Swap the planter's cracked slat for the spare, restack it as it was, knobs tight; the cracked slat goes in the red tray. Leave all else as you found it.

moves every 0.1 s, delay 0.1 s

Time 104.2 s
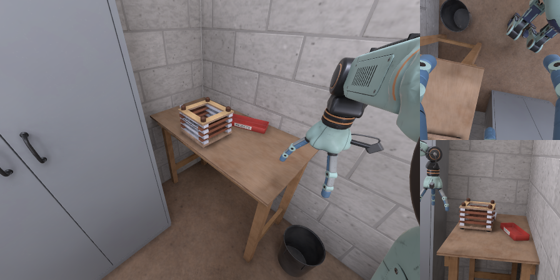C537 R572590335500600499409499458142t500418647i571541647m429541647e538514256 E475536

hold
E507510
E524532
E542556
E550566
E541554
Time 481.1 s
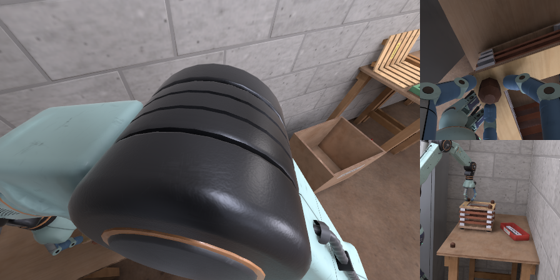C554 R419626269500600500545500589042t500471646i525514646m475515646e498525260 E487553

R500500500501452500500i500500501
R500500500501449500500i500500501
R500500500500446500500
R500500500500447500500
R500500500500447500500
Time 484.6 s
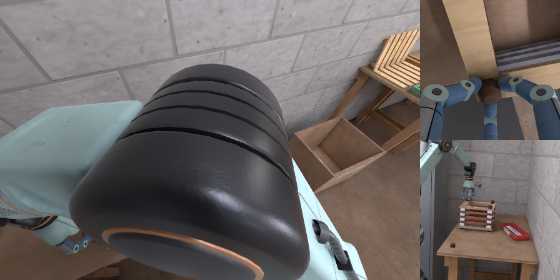C554 R419626269500600500592500460026t500479647i519510647m482511647e497525260 E487553

R500500501500539500500t500512494i484492491m515490491
R500499500500547500500t500509496i487493494m512492494
R500499500500550500500t500510496i486492493m513491493
R500499501500549500500t500512494i484491491m516489491
R500499501500550500500t500514493i482490489m518488489
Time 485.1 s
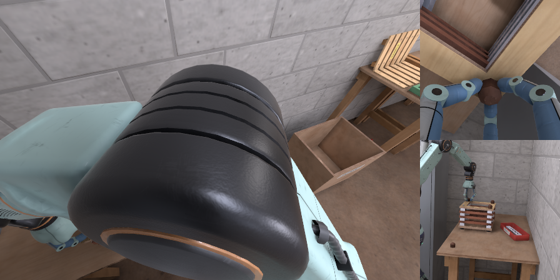C554 R419626269500600500536500407024t500480646i517510646m483511646e497525260 E487553

R500499501499550501500i482490490m517488490
R500499500499550501500m518488489
R500499500500549500500t500515492i480489488m519487488
R500499500500550500500
R500499500500550500500m519486488
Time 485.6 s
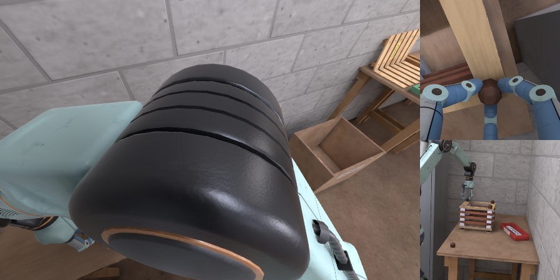C554 R419627269500600500446500416023t500481646i517510646m484510646e498525260 E487553

R500499501499550500500t500516492i478488487m520486487
R500499501499550500500t500518491i477487486m522485486
R500499500500550500500i476487485m522485485
R500499500500550500500
R500499500499550500500i477487486
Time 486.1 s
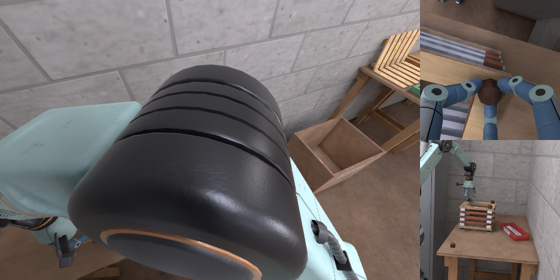C554 R419627269500600500400500505023t500481646i517509646m484510646e497525260 E487553

R500499500499549500500
R500499500500549500500
R500499500500550500500m521485486
R500499500500550501500
R500499500500549501500
